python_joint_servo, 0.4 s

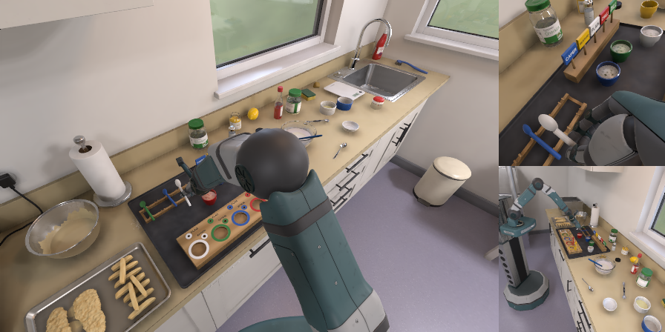R joints -34 37 103 7 91, 559 384 89, 2 74 -67, 71 -48 -52, 4, tips 15 37 125, 24 56 126, 7 56 125. Torso joints 707. Base. Head -2 44. Camera 22 171 752, 71 -2 -70, -3 -100 0
arm.servo_j([-0.602, 0.651, 1.798, 0.129, 1.593])
arm.gripper.move(0.004)
arm.move_thumb(0.015, 0.037, 0.125)
arm.move_index(0.024, 0.056, 0.126)
arm.move_middle(0.007, 0.056, 0.125)
torso.move(0.707)
base.move(0.000, 0.000, 0.000)
head.move(-0.028, 0.776)

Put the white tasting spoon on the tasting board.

arm.servo_j([-0.613, 0.556, 2.226, -0.579, 1.661])
arm.gripper.move(0.000)
arm.move_thumb(0.016, 0.044, 0.123)
arm.move_index(0.023, 0.052, 0.125)
arm.move_middle(0.007, 0.054, 0.124)
